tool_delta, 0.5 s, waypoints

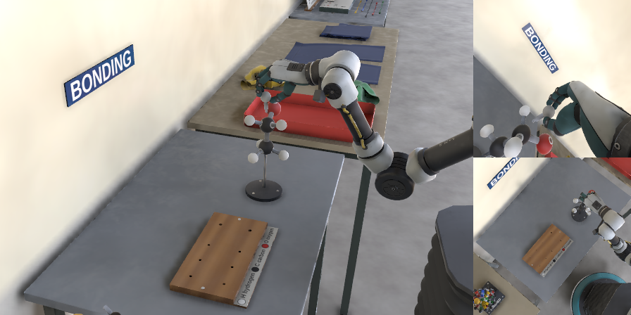R 92 511 1286, -41 80 44, -84 -52 16, 22, tips 15 28 124, 24 65 125, 6 64 126, -10 43 56, -22 42 51. Base. Camera 823, 1 48 88, 100 -2 0

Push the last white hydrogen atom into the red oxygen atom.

R426491509491483518485t501514496i499494498m500493498r500500500l500500500 B500500500
